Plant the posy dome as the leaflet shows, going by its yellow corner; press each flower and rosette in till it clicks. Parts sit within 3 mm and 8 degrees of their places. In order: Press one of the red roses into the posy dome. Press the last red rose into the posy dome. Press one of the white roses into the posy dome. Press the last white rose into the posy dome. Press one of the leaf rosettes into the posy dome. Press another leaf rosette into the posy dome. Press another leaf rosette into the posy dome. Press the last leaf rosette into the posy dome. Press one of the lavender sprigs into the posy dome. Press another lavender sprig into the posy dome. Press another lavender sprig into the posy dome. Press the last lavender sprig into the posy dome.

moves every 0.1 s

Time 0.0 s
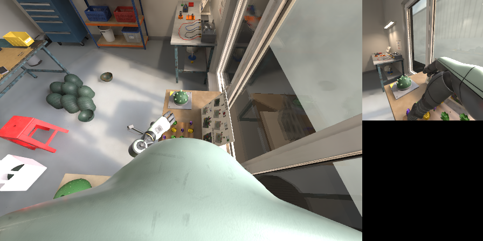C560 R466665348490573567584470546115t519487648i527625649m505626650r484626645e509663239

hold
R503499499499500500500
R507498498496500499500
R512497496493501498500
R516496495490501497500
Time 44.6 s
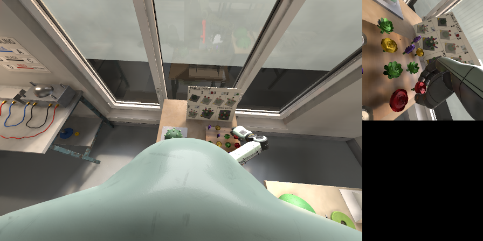C560 R607722343527595517446500584034t519529648i531582650m508581649r487549574e537653270

R500485500r500500497
R500482500
R500483500r500501497
R500486500t503526493i498486496m500489496r500501497
R500492500r500501497
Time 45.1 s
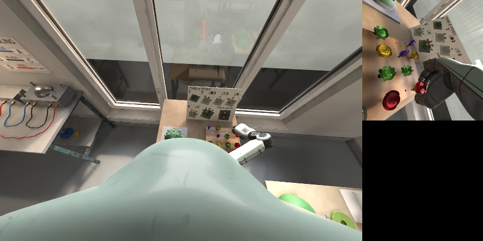C560 R607714343527595517446500584034t519529648i531582650m508581649r486550570e537654269

Rr500501497
Rr500501498
hold
R499498500
R496492500499500500500
R490486499497501499500
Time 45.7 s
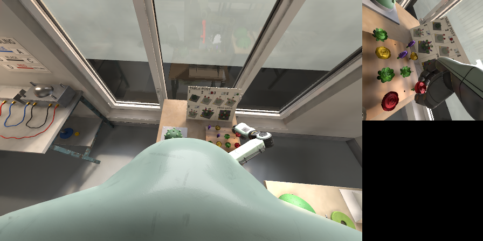C560 R606711342527595515446502584034t519529648i531582650m508581649r486551568e536654269

R477481500495502498500
R465478501493502497500t503528492i498485496m499488496r500501500
R455480500491501496500t503531490i498483495m499486495
R450483501490500497500t504534489i498482495m499485494
R448487501491499498500
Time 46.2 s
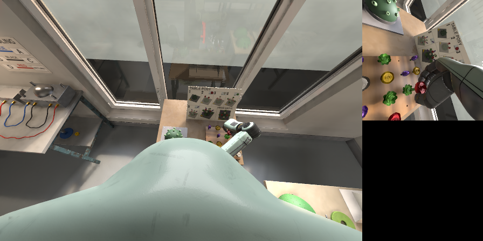C560 R584700342533594501449518584033t520529648i531582650m507581649r486552568e521659267

R448489501492497498500
R447490501493494498500i497481495
R446491502493492498500
R445493502494490499500
R445494501496488499500
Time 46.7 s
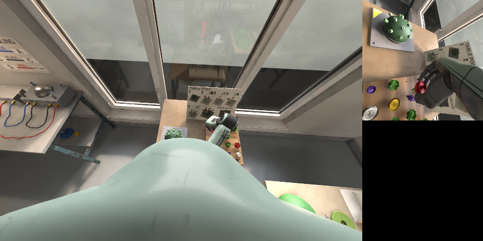C560 R554695342539592494439530573033t520529648i531582650m507581649r486552568e508662262

R445495501497486499500
R445496501497485499500
R446497501498484499500
R445498501499483500500
R445498501499483499500
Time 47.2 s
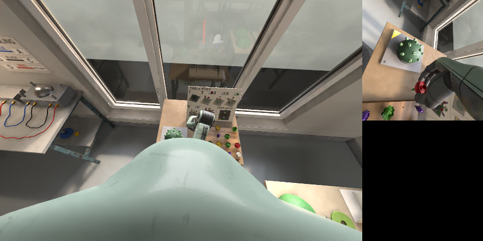C560 R524693343543590503422535551033t520529648i531582650m507581649r486552568e501663256

R445498501499484499500
R445500501500484499500
R446501501501483499500
R446502501500484499500
R445503501500485499500
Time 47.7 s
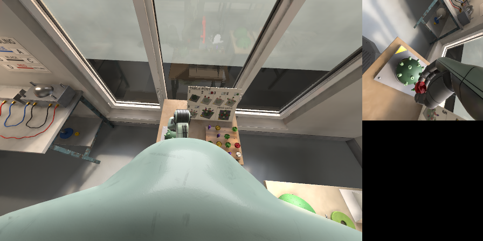C560 R493693344545588516412540526033t520529648i531582650m507581649r486552568e498663253

R445505501501486499500
R447507501501487500500
R453509501501489500500
R462511501500491500500
R476513501500495501500
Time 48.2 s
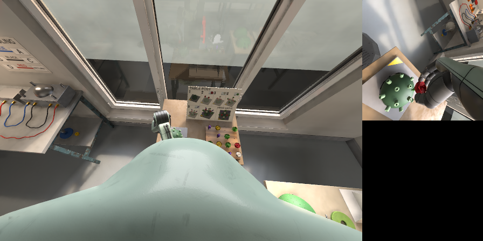C560 R468697345543586526410543508033t520529648i531582650m507581649r486552568e496663256

R488513500500498501500
R496508500
hold
hold
hold
R500501500
